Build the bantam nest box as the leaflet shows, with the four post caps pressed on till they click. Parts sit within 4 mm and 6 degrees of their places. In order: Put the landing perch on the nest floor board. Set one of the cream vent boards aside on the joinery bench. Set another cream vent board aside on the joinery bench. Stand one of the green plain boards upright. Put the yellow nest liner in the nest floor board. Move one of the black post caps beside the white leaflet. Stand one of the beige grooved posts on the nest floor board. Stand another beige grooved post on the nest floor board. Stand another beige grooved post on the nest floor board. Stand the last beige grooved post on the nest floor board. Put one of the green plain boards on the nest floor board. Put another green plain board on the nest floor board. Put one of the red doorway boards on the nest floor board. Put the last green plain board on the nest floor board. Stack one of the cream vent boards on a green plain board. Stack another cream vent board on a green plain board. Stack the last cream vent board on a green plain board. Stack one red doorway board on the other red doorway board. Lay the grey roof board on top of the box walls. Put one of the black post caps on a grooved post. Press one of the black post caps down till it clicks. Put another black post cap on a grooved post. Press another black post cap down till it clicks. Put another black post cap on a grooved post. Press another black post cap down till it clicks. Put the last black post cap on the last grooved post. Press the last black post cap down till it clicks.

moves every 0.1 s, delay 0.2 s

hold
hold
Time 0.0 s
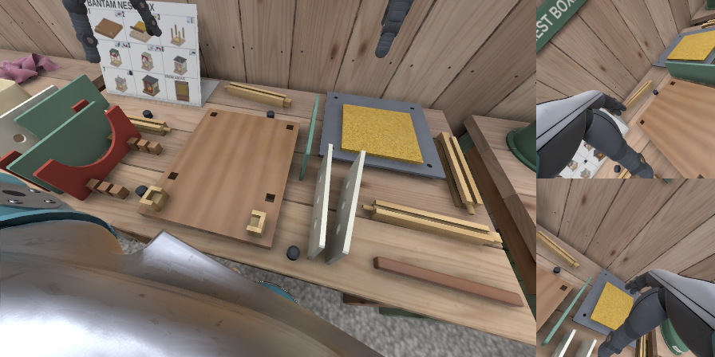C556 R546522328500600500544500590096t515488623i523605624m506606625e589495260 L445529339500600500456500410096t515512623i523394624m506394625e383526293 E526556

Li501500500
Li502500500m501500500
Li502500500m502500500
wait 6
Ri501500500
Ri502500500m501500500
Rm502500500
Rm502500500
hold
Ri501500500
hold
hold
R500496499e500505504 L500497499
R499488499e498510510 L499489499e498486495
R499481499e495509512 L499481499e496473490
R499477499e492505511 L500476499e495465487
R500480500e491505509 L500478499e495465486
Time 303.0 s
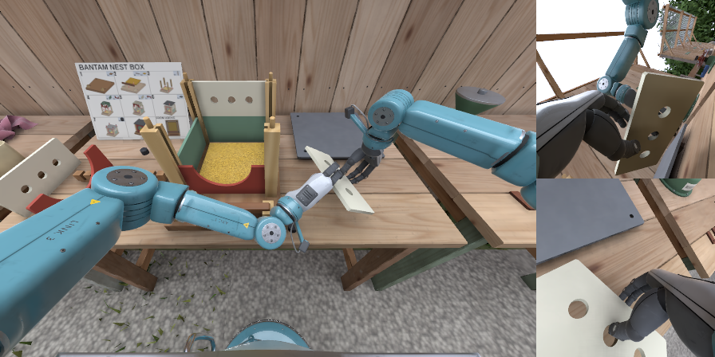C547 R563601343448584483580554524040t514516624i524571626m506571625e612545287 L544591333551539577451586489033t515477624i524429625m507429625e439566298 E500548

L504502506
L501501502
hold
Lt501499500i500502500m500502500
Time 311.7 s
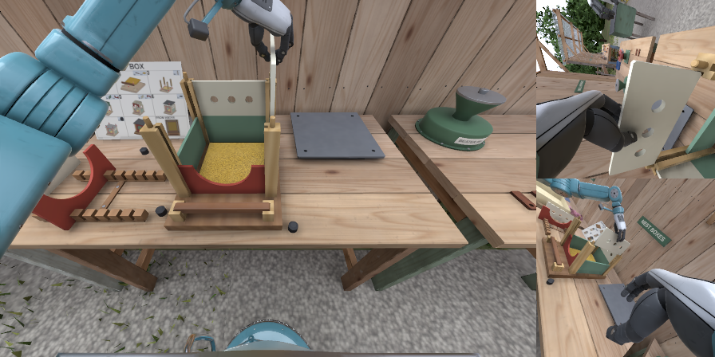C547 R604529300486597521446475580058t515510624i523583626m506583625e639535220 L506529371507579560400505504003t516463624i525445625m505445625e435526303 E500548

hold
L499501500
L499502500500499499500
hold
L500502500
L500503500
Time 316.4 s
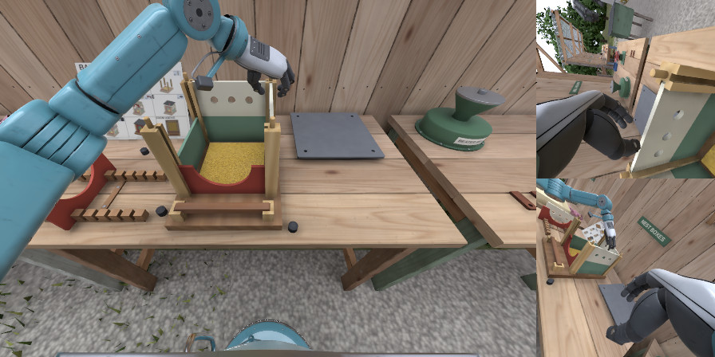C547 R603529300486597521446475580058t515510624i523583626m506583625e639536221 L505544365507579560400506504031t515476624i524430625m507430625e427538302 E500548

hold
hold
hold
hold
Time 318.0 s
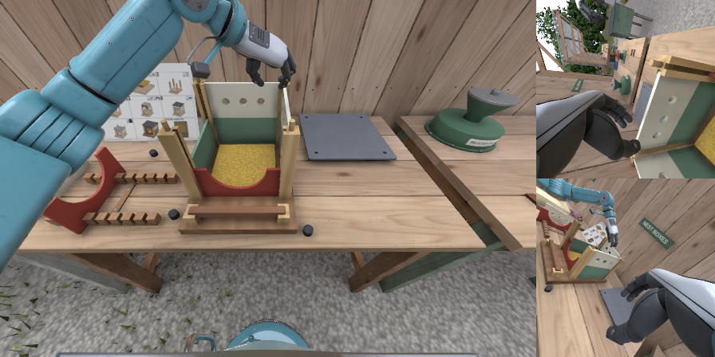C547 R603529300486597521446475580058t515510624i523583626m506583625e639536221 L505541365507579560400506504032t515477624i524429625m507429625e427536303 E500548

B516563500
L499500500 B516563500
B516561499
B515558499
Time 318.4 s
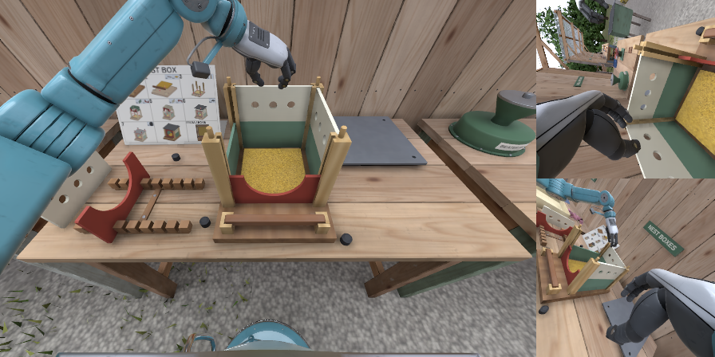C547 R603529300486597521446475580058t515510624i523583626m506583625e639536221 L505541365507579560400506504032t515477624i524429625m507429625e428536303 E500548

B513552500
B511544500
B509534500
L502500500500500501500 B506524500
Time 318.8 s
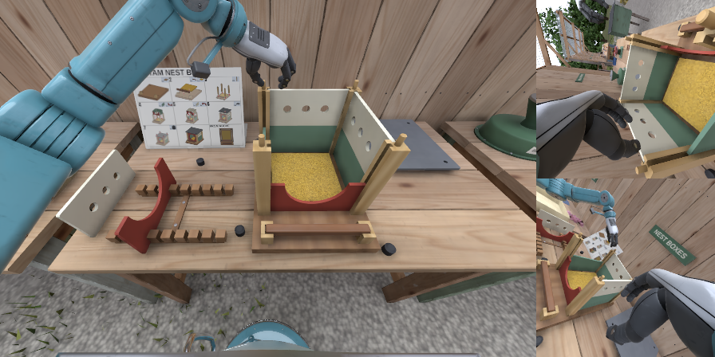C547 R604529300486597521446475580058t515510624i523583626m506583625e640536221 L505541365507580560400506504032t515477624i524429625m507429625e428536302 E500548

L502500500 B503513500
hold
hold
hold
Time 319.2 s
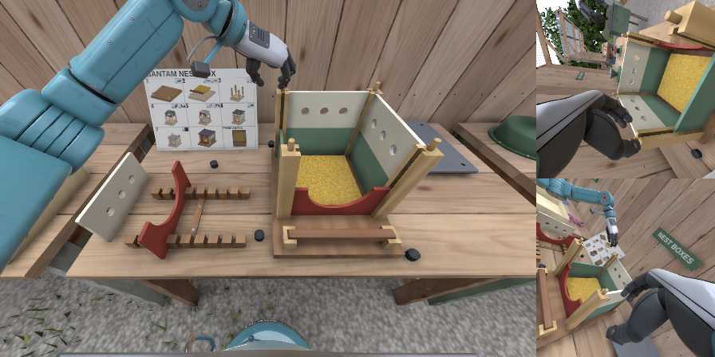C547 R604529300487597521446475580058t515510624i523583626m506583625e640536221 L505541365507580560400506504032t515477624i524429625m507429625e428535302 E500548

hold
hold
hold
hold
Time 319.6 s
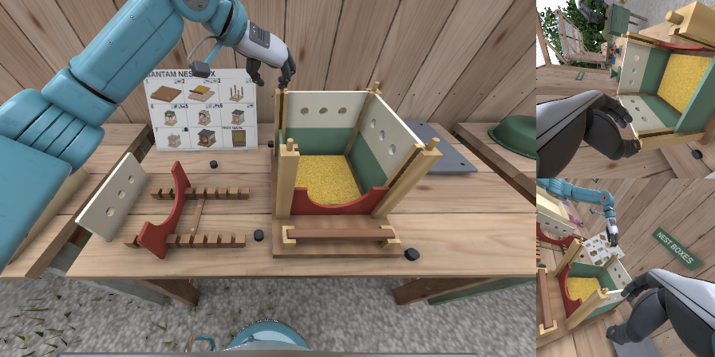C547 R603529300486597521446475580058t515510624i523583626m506583625e639536221 L505541365507580560400505504032t515477624i524429625m507429625e428535303 E500548

hold
hold
L491503497499500500500
L480507493498500500500
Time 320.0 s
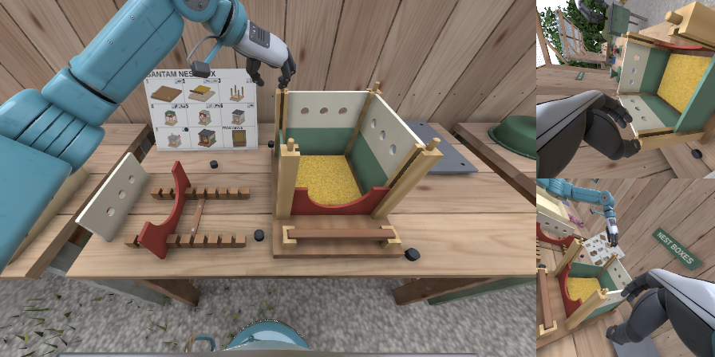C547 R603529300486597521446475580058t515510624i523583626m506583625e639536221 L505541365507580560400505504032t515477624i524429625m507429625e428535303 E500548

L467512490497500500500
L459515487497500500500
L455517485496500500500
L454517485496500500500
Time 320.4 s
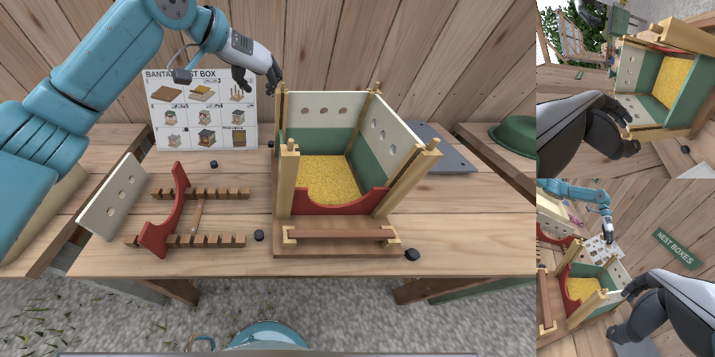C547 R603529300486597521446475580058t515510624i523583626m506583625e639536221 L495544362507581558400506504033t515477624i524429625m507429625e421538301 E500548

L453517485496500500500
L453517484495499500500
L453517484495499501500e465508474
L454517485496500501500e467506473
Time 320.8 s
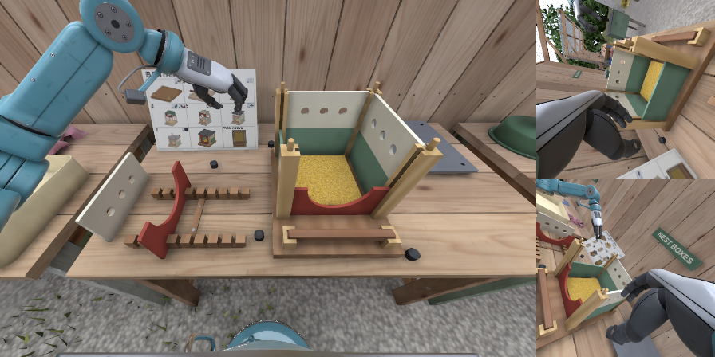C547 R603529300486597521446475580058t515510624i523583626m506583625e639536221 L476551355507584554400506504033t515477624i524429625m507429625e405545293 E500548

L454517485496500500500e469506471
L453518485495500500500
L453517485495500500500
L453517485496500500500
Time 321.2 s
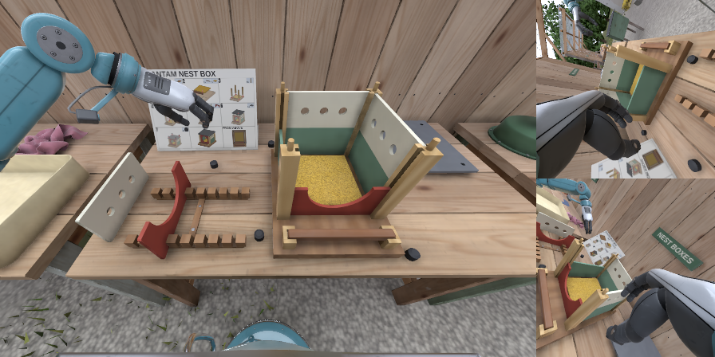C547 R603529300486597521446475580058t515510624i523583626m506583625e639536221 L456559348507587549400506503033t515477624i524429625m507429625e391549282 E500548

L453517485496500501500
L453518484496500501500
L454517484495499500500
L454517485495499500500
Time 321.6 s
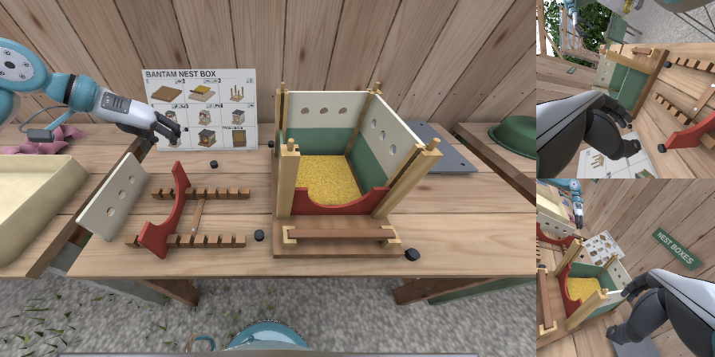C547 R603529300486597521446475580058t515510624i523583626m506583625e639536221 L437566342506590544400506502033t515477624i524429625m507429625e381550268 E500548

L453517485496500501500
L453518485496500501500
L454518485496500500500
L455518485496500500500
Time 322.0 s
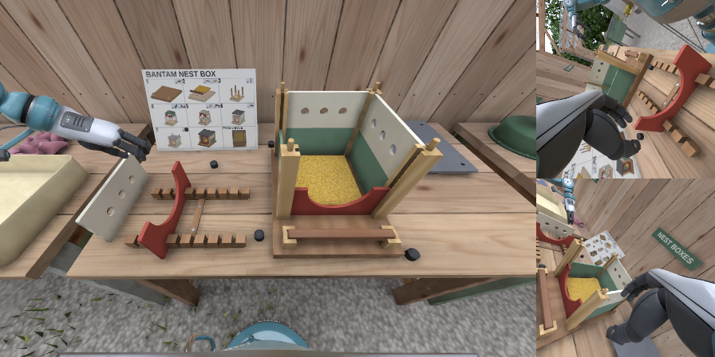C547 R603529300486597521446475580058t515510624i523583626m506583625e639536221 L417573335506592538400506501033t515477624i524429625m507429625e374549256 E500548

L457519487496500500500
L462520490496499501500e497495492
L473521494497499501500e498496496
L485518498e500502500
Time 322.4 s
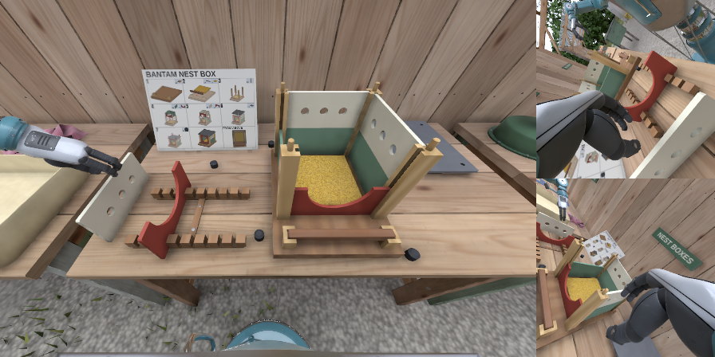C547 R603529300486597521446475580058t515510624i523583626m506583625e639536221 L398581329507594533400507501033t515477624i524429625m507429625e371547248 E500548

L494511501e501504500
Le500500501
L500501500
hold
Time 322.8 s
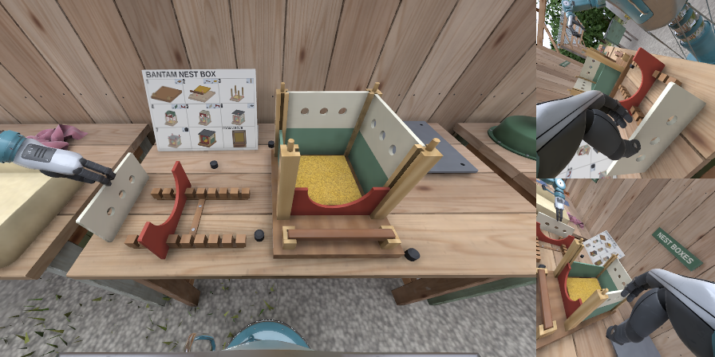C547 R603529300486597521446475580058t515510624i523583626m506583625e639536221 L392588328506595531400506500033t515477624i524429625m507429625e371547247 E500548

hold
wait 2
L500499500
hold
hold
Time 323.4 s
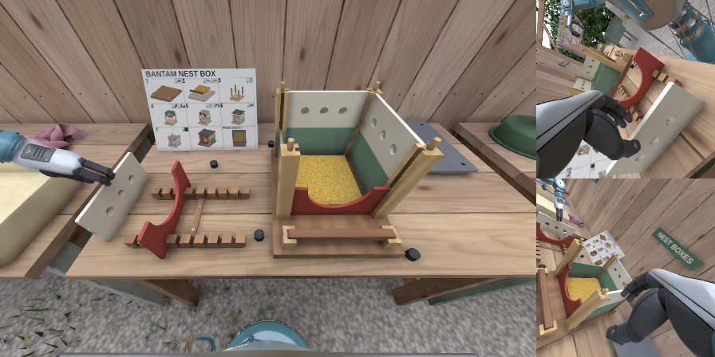C547 R603529300486597521446475580058t515510624i523583626m506583625e639536221 L392587328506595531400506500033t515477624i524429625m507429625e371546247 E500548

hold
L501506502
L502513504
L502517505
L502517505499501500500
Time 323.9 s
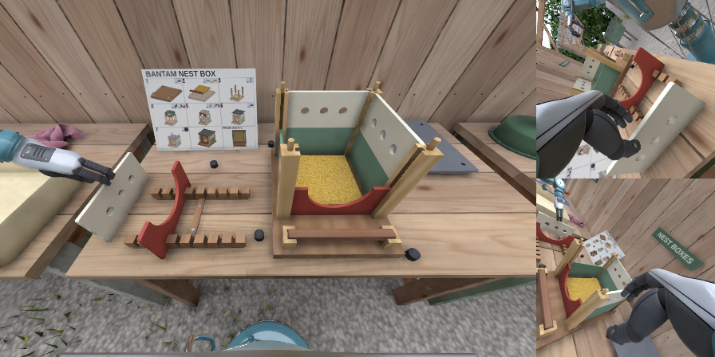C547 R603529300486597521446475580058t515510624i523583626m506583625e639536221 L393588328505595531400506500033t515477624i524429625m507429625e371546247 E500548

L501516505
L501513504500500500500
L501508502
hold
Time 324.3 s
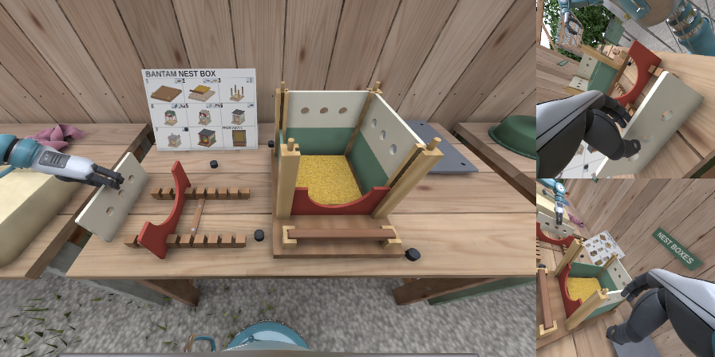C547 R603529300486597521446475580058t515510624i523583626m506583625e639536221 L393595330506595530400506501033t515477624i524429625m507429625e372549250 E500548

hold
Lt500498500i500502500m500502500
Lt500492500i500508500m500508500
Lt500489500i500512500m500511500
Lt500490500i500512500m500512500
